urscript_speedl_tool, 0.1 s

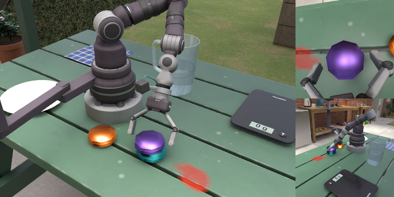R 6 477 562, -24 81 -54, -92 0 40, 92. Camera 520, 0 54 84, 100 0 0

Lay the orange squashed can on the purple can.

speedl(in_tool([0.080, 0.032, -0.062, -0.56, -0.08, 0.69]), a=5)
rq_move(0)
